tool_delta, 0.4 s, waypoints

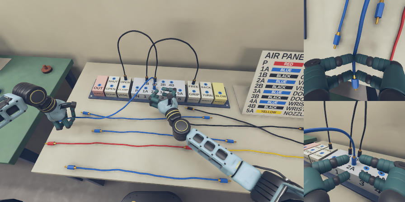R 34 535 442, -34 8 93, 94 -4 35, 15, tips 19 -16 109, 19 16 109, -19 16 109, -19 -16 109. L -360 595 323, 13 98 12, 12 10 -99, 0, tips 19 7 109, 19 -8 109, -19 -9 109, -19 9 109. Base. Head 0 54. Camera 644, 0 81 58, 100 0 0

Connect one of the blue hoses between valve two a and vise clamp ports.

R500500500500500500501t500500500i500500500m500500500r500500500 L558468473540528469500t500496497i500505496m500505497r500496497 B500500500
